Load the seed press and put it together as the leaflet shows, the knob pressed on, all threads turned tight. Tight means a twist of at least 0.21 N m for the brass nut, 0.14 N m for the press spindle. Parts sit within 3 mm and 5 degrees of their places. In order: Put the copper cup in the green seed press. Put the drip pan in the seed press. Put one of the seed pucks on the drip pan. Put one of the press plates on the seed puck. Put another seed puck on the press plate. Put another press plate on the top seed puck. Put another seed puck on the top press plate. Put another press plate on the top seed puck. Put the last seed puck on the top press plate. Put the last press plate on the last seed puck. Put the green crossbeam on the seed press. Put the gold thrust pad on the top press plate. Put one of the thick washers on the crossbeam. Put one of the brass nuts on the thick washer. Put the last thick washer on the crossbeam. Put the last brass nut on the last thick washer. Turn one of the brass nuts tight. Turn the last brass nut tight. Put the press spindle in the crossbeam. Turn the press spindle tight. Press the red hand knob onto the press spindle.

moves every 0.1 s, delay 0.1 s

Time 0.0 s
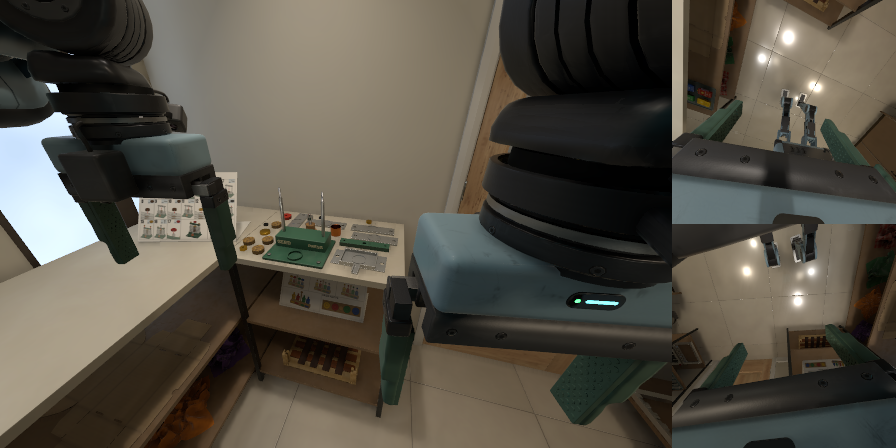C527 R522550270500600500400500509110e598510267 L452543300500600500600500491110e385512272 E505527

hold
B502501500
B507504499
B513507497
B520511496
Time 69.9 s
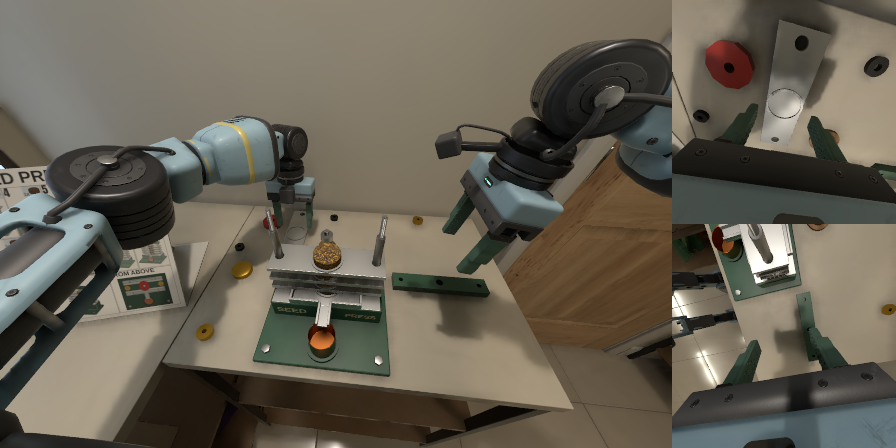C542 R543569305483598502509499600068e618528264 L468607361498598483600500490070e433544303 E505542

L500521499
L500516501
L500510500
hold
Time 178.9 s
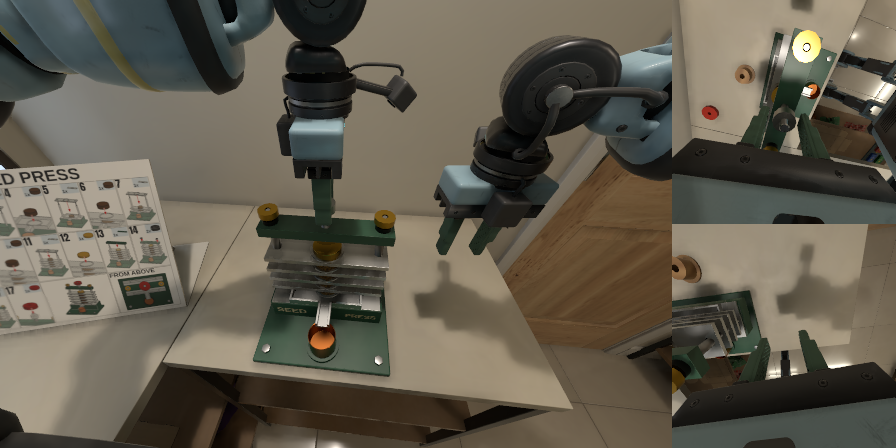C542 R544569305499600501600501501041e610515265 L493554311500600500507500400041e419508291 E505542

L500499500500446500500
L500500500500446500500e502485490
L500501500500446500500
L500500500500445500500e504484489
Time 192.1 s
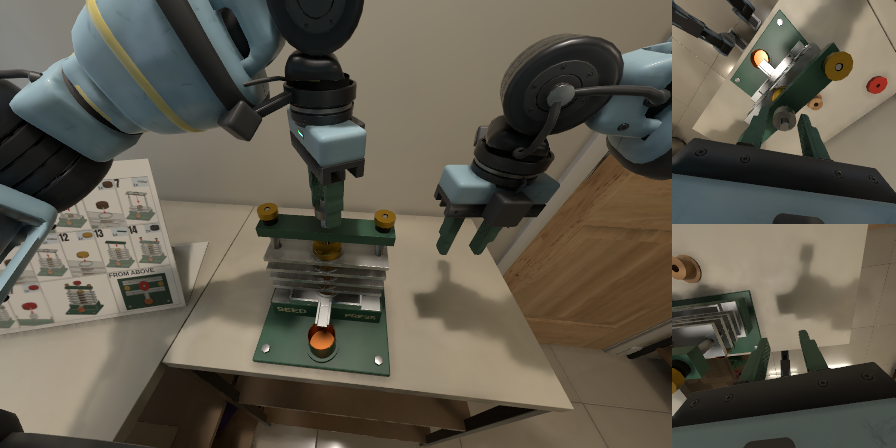C542 R544569305499600501600501501041e610515265 L493556310500600500457500590041e422528300 E505542

L500500500499457500500
L499500500500450500500
L500500500500450501500e498489496
L500500501500450501500
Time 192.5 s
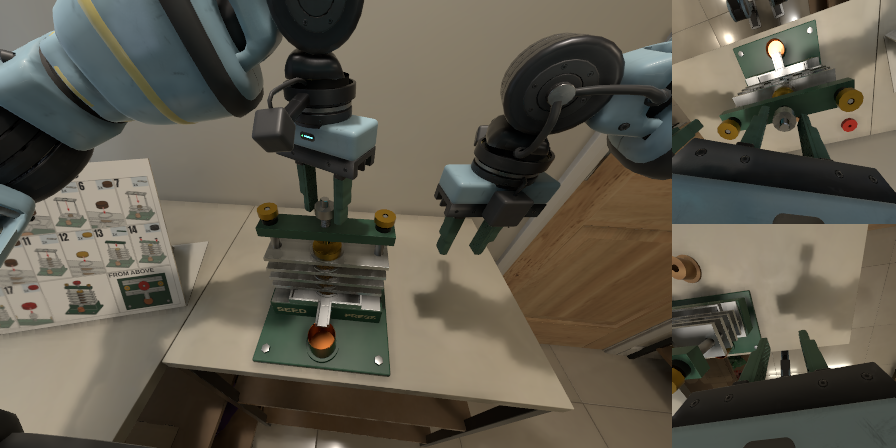C542 R544569305499600501600501501041e610515265 L493555310500600499413500549041e421523298 E505542

L500500500500450500500
L499501500500450500500e497491496
L500500500500450500500
L500499500500450500500e499488495
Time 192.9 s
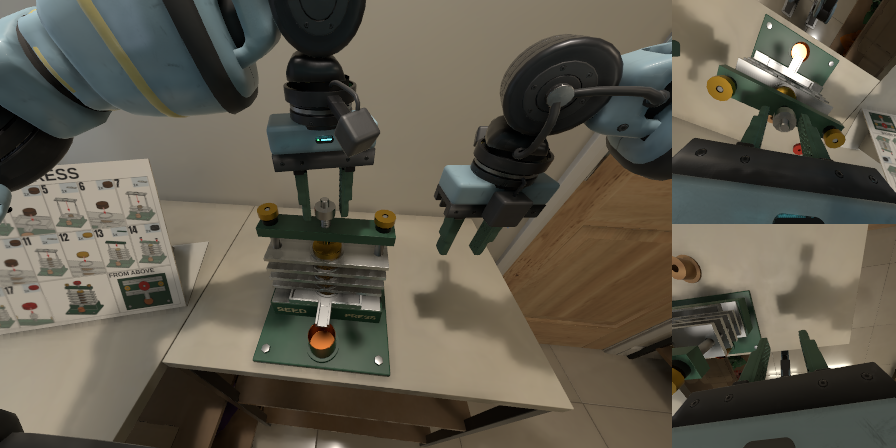C542 R544569305499600501600501501041e611515265 L493556311500600500403500475041e420519297 E505542

L500500500500450500500
L499500500500450500500e499487494
L500501500500450500500
L500500500500450500500
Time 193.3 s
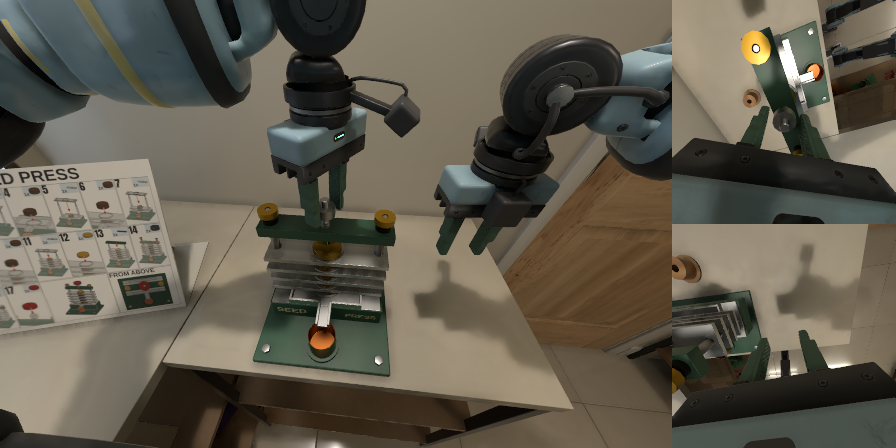C542 R544569305499600501600501501041e610515265 L493556311500600500447500415041e419514294 E505542

L500500500499450500500e501486493
L500500500499450500500
L500499500500456501500
L500500500500475501500
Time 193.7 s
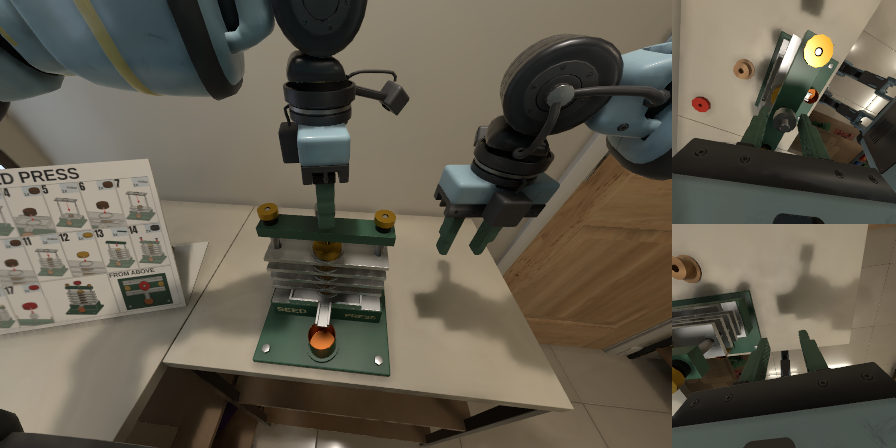C542 R544569305499600501600501501041e610515265 L493556311500600499519499402041e419509292 E505542

L500500500500492500500
hold
L500500500500500500479
L500500500
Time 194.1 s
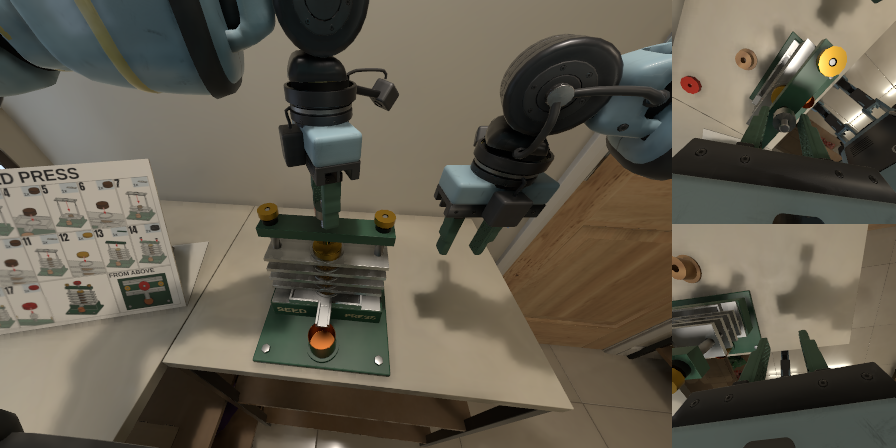C542 R544569305499600501600501501041e611515265 L493556311500600499532499405041e420508291 E505542

hold
hold
L500500500500507500500
L500500500500525500500e499504502
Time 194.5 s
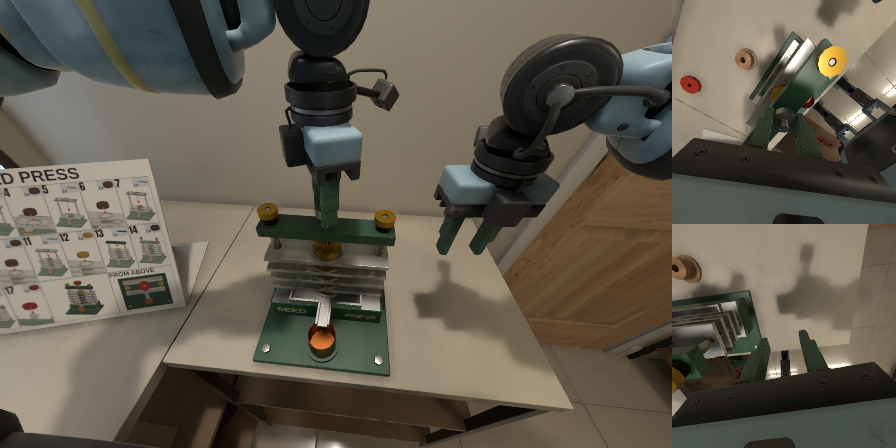C542 R544569305499600501600501501041e610515265 L493556310499600499531499405029e420508291 E505542

L500500501500542499500
L500500501500549499500
L500500501500549499500e500511506
L500500501500549499500
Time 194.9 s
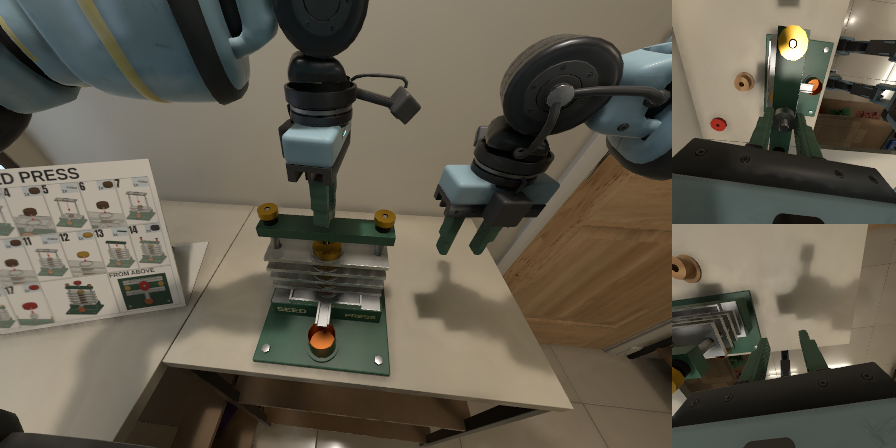C542 R544569305499600501600501501041e610515265 L493556311499600499470499405029e419512293 E505542

L500500501500550499500
L500500501500550499500e500511505
L500500501500549499500
L500500501500549499500
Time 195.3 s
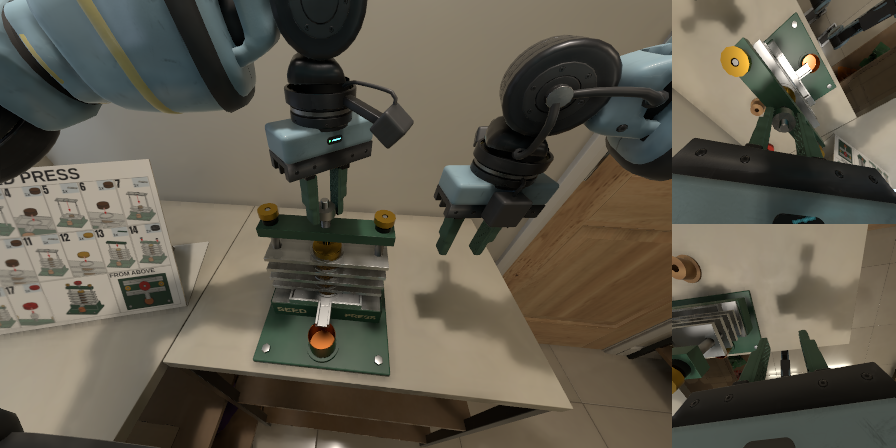C542 R544569305499600501600501501041e610515265 L493556311499600499413499450029e420517296 E505542

L500500501500550499500e501510504
L501500501500550499500e500503501
L501500501500544499500e499496498
L501500501500525499500
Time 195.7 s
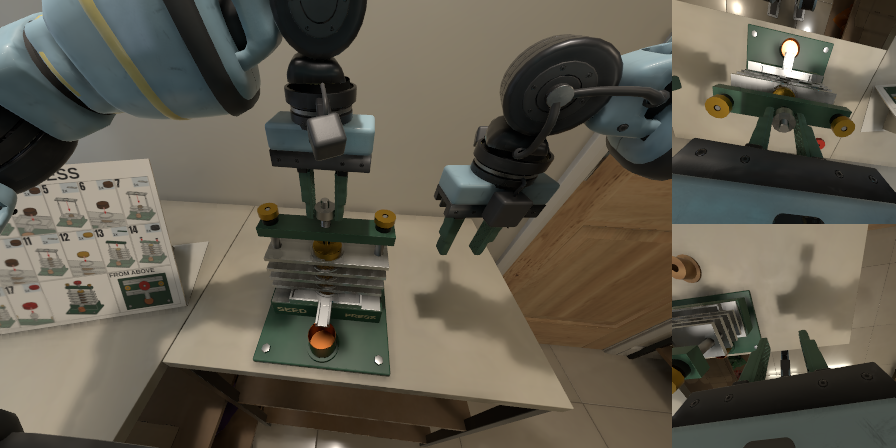C542 R544569305499600501600501501041e611515265 L493556311499600499402499521029e420520297 E505542

L500499500500509500500
hold
hold
hold
L500499499500502500512
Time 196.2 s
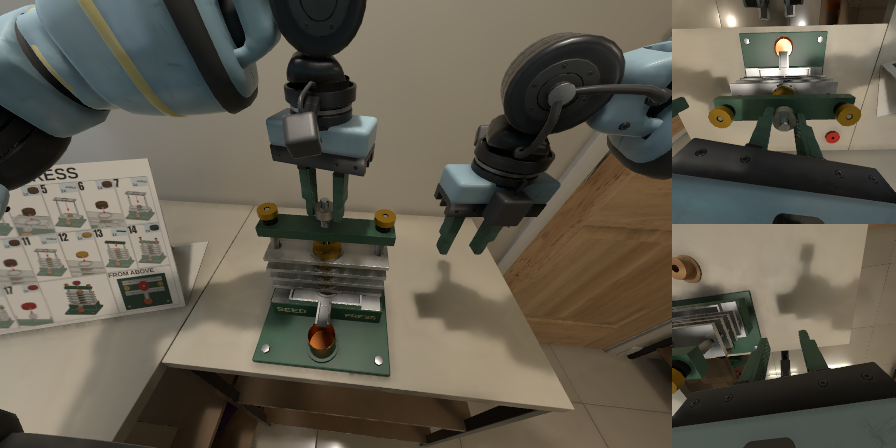C542 R544569305499600501600501501041e610515265 L493556311500600499406500533029e420519297 E505542

hold
L500500500
hold
hold
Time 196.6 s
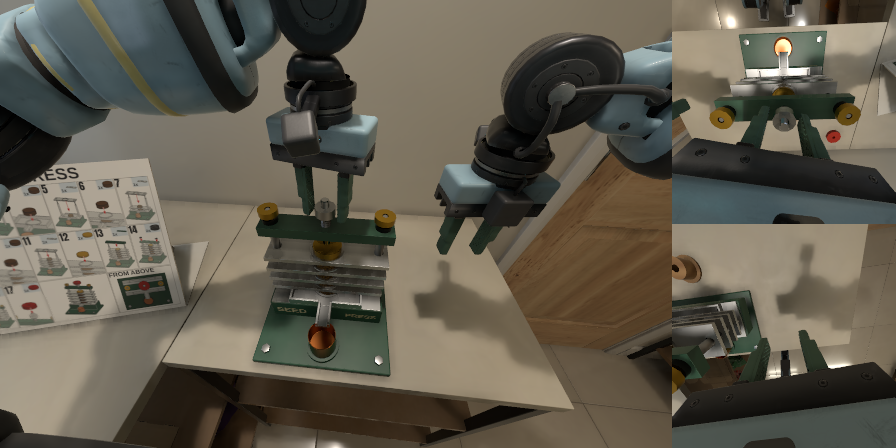C542 R544569305499600501600501501041e610515265 L493556311500600499406500535041e420519297 E505542

L500491501
L500477502500500500533e504486495
L501471509500498500500e507479492
L502473519500494500500
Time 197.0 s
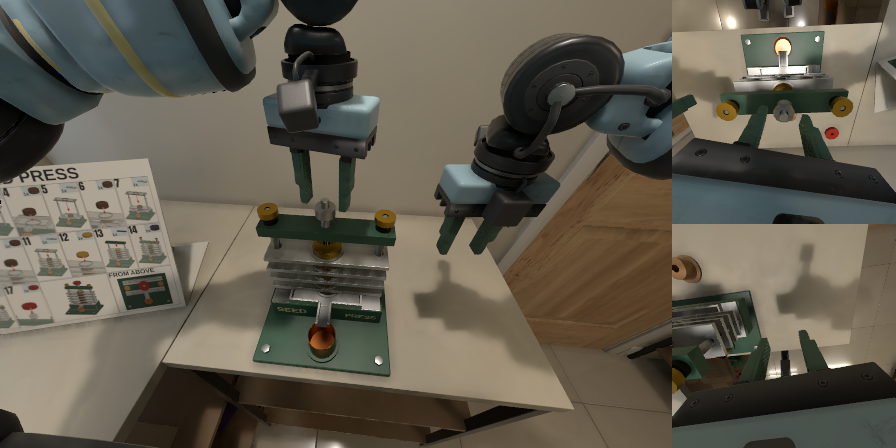C542 R544569305499600501600501501041e611515265 L493549312500600499406500535052e421516296 E505542

L503482532500490500500
L503491543500485500500
L496502544500483500500
L487511538501483500500e503505503
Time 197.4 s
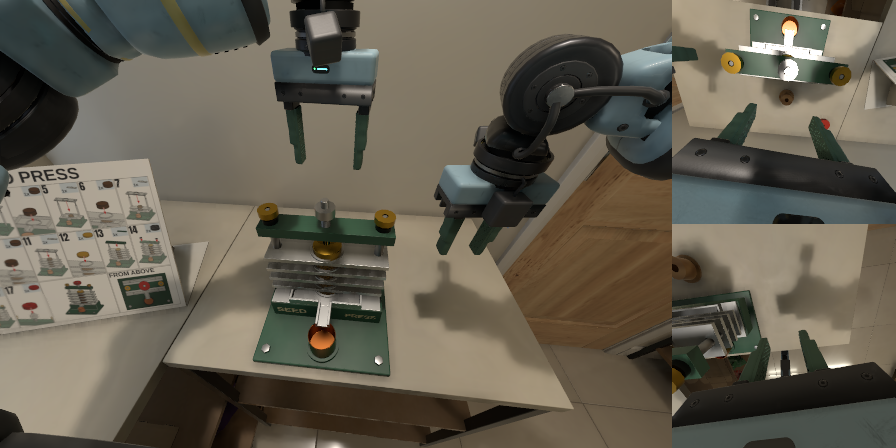C542 R544569305499600501600501501041e610515265 L494543326500600499402500517074e428512295 E505542

L476519530501482500500e487507502
L466524523501482500500
L461530520500483500500
L462534519500483500500
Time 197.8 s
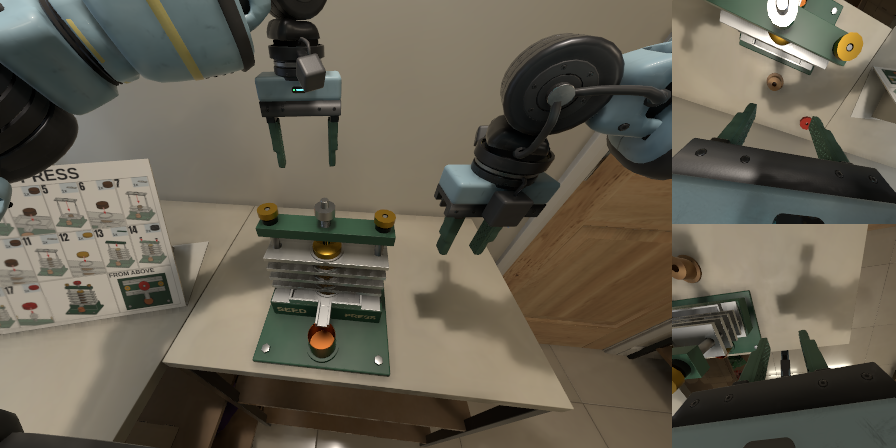C542 R544569305499600501600501501041e610515265 L482552339500600499400500491074e424516296 E505542

L467537520500483500500
L472537522500482500500e483515501
L475539524500482501500
L478540526501482501500
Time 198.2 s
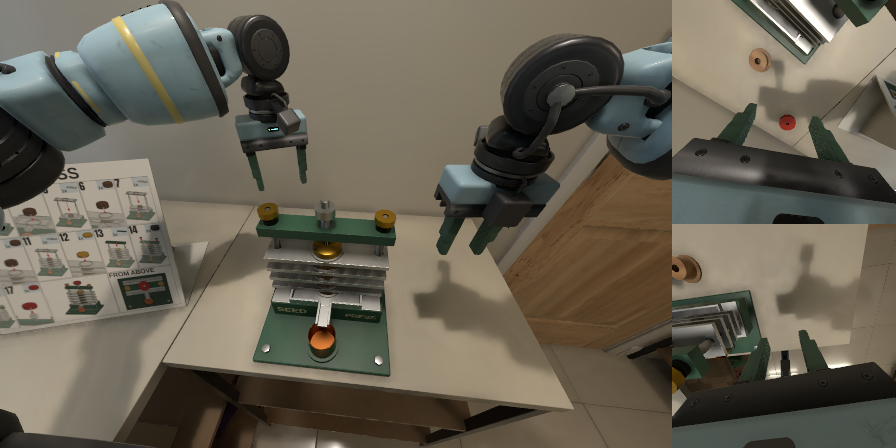C542 R544569305499600501600501501041e611515265 L468568348500600499407500464074e413524297 E505542

L479543528501482500500
L480542529500483500500
L481542528500483500500
L482542527500482500500e509521505
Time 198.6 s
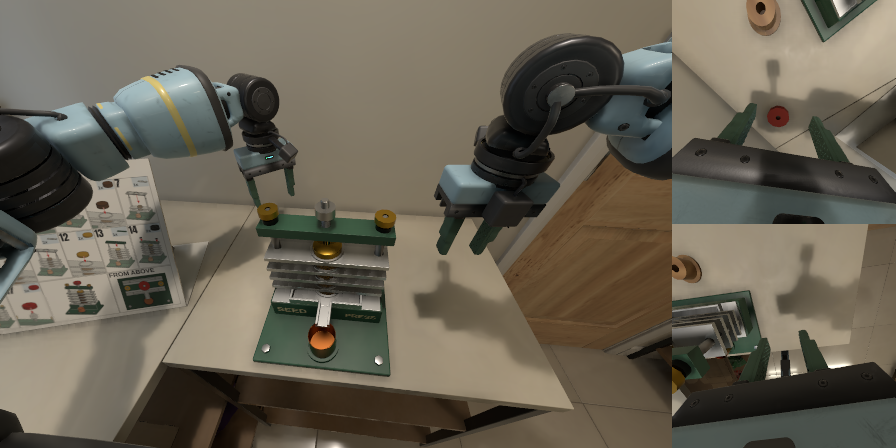C542 R544569305499600501600501501041e611515265 L459586360500600499419499441074e412534299 E505542

L482538525501482500500e510519505
L485533522501483500500e512517504
L488528517501488500500
L492525512500494501500
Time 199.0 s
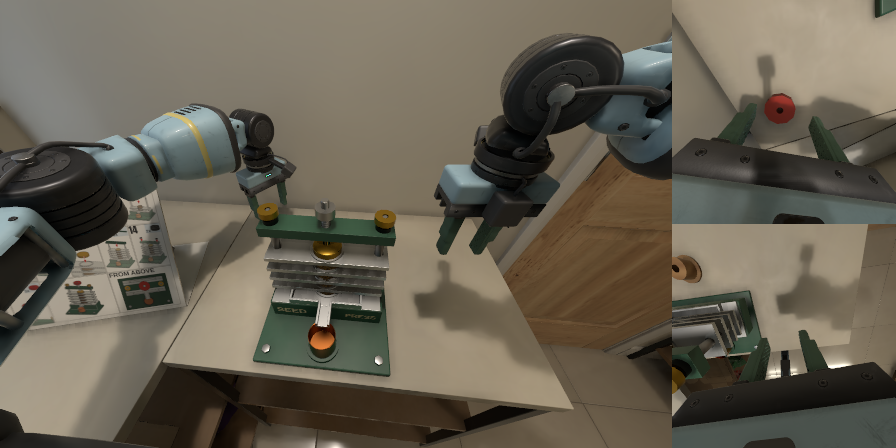C542 R544569305499600501600501501041e611515265 L451603370500600499437499422074e417543302 E505542

L495515507500497501500
L499506503
hold
hold
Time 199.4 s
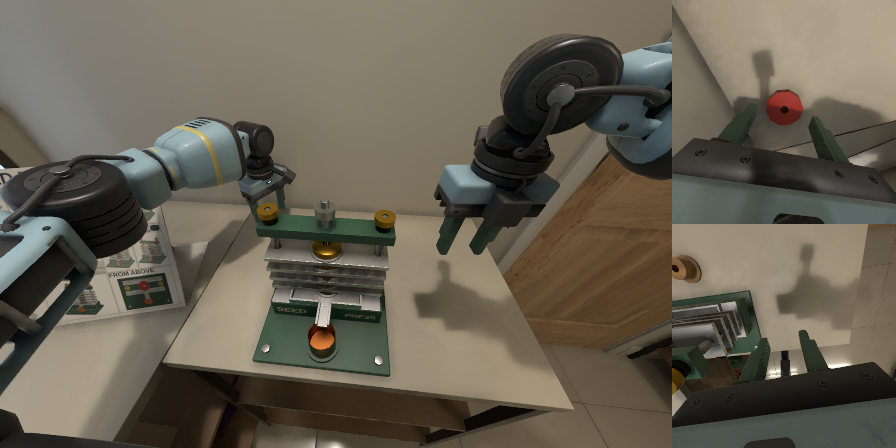C542 R544569305499600501600501501041e610515265 L450608373499600499441499419074e421547303 E505542

L500509499500503500500
L500518499501506499500
L499520500
L499515500500501500500
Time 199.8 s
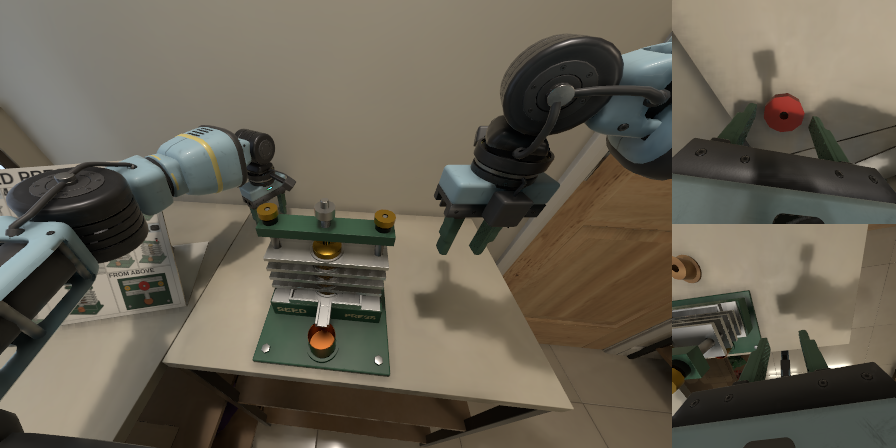C542 R544569305499600501600501501041e610515265 L449613373500600500437500423074e420549302 E505542

L501509500
hold
L500500500
L499500500500500500466
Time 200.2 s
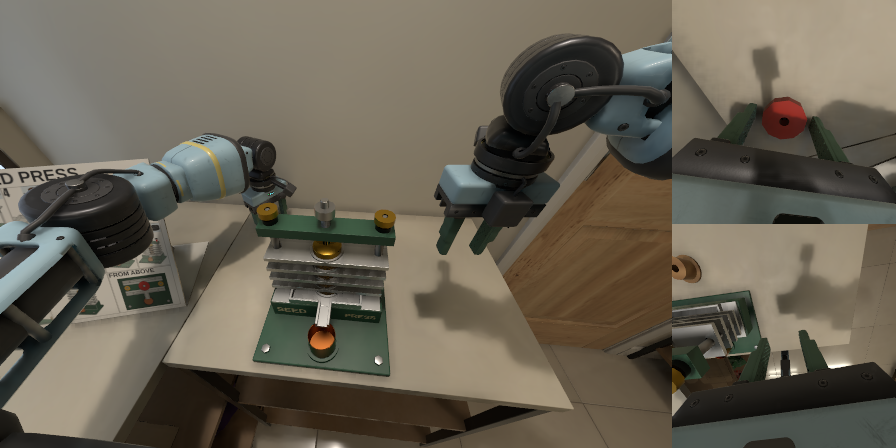C542 R544569305499600501600501501041e610515265 L449616373500600499436500423074e421552303 E505542

hold
L500500500
hold
hold
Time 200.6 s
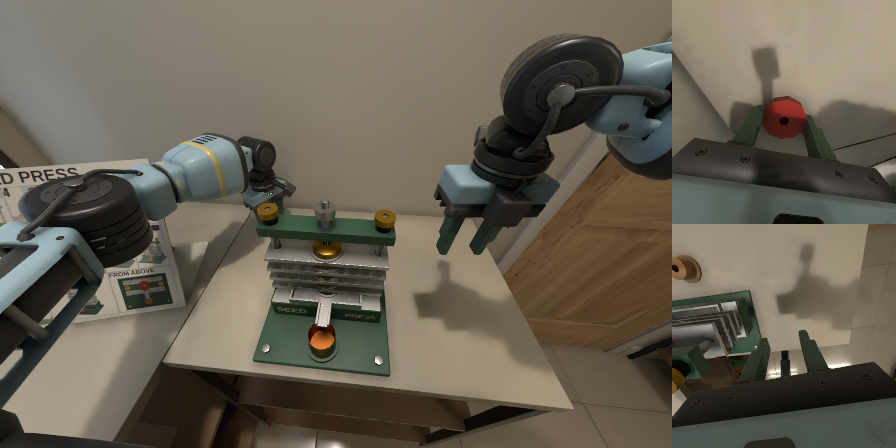C542 R544569305499600501600501501041e610515265 L449616373500600499436500423053e421552303 E505542

hold
L500498500
L500489500
L500479500
L500476500
L500479499
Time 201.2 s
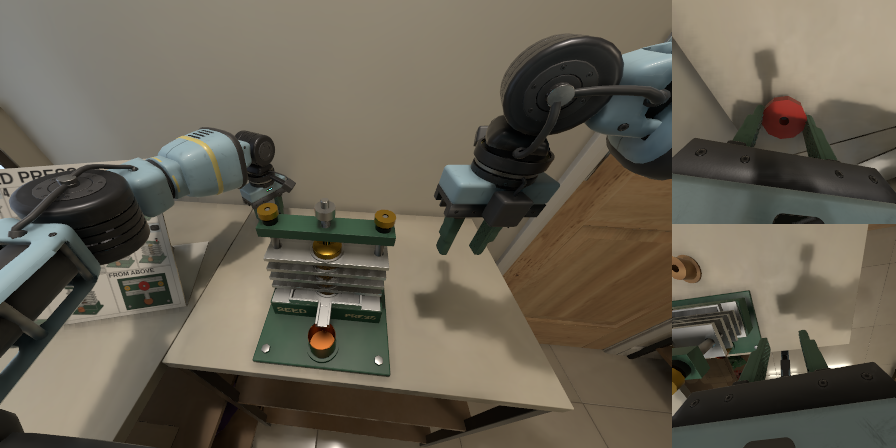C542 R544569305499600501600501501041e610515265 L449612373500600500436500423052e420550302 E505542

L500486500
hold
hold
hold
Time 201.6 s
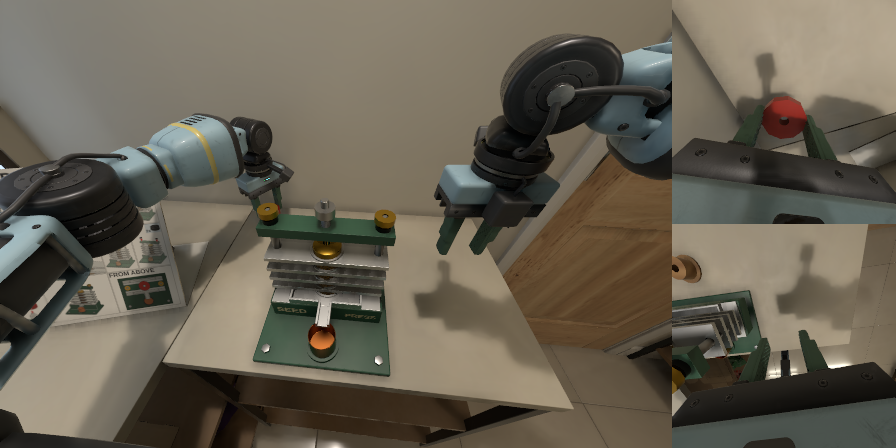C542 R544569305499600501600501501041e610515265 L449606373500600499436500423052e420547302 E505542

L504490495e496490499
L507479490500499500500
L510466485500498500500
L513460480500497500500
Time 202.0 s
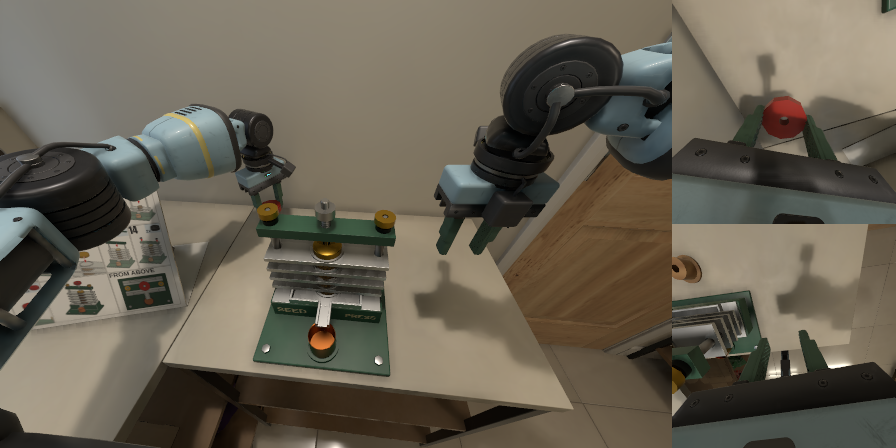C542 R544569305499600501600501501041e610515265 L451600370500600500437500422052e418543302 E505542

L515456478500496500500
L514457478499496500500e493475495
L515456478499497500500e498473494
L515456479500497500500
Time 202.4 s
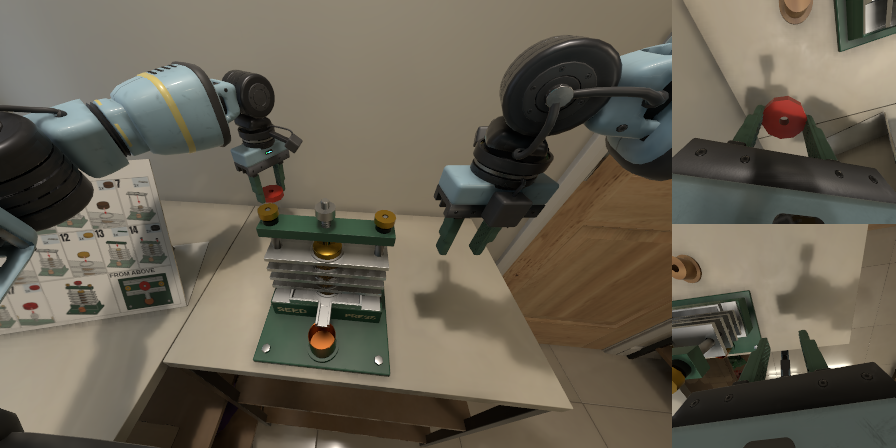C542 R544569305499600501600501501041e611515265 L458581361500600500442500419052e413534299 E505542

L515456479500497500500
L515456478500497500500
L515457477499497500500
L516459476499497500500e507477493
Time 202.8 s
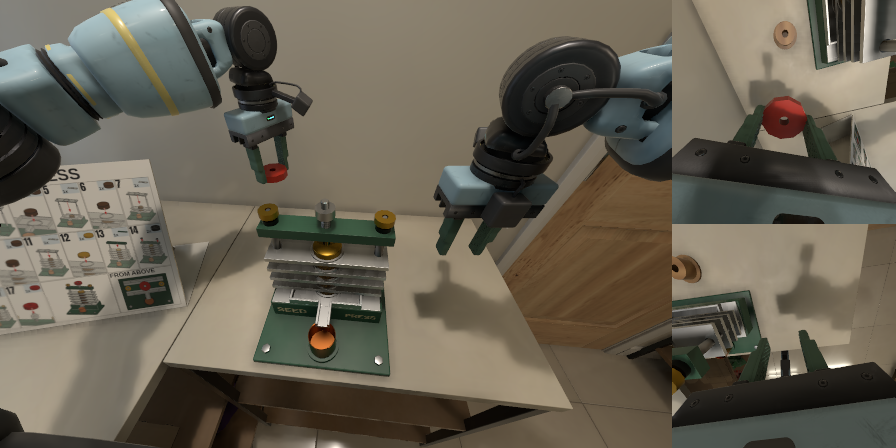C542 R544569305499600501600501501041e611515265 L465562351500600500445500416052e413523297 E505542

L519463473500497500500e507476492
L522468468500497500500e506479492
L525476464500497500500
L527484461500497500500
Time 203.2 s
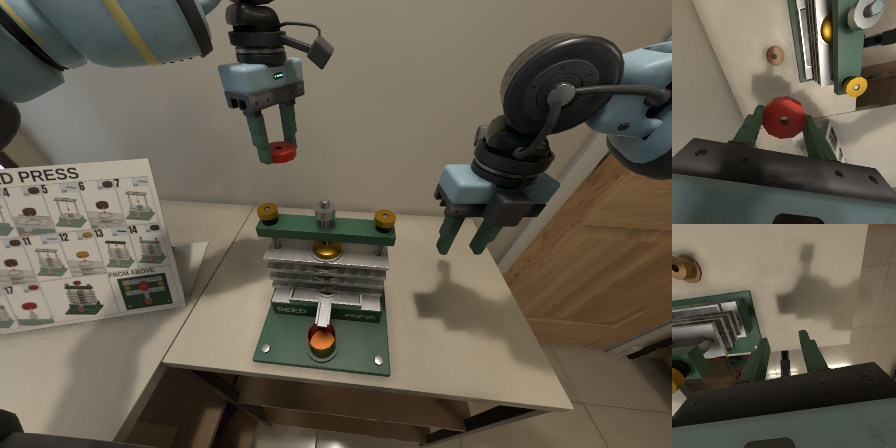C542 R544569305499600501600501501041e610515265 L473546338500600500449500414052e415513293 E505542

L529492459500497500500
L529499459499497500500e507490496
L527504460499496500500e508491497
L525506464499496500500e508494498
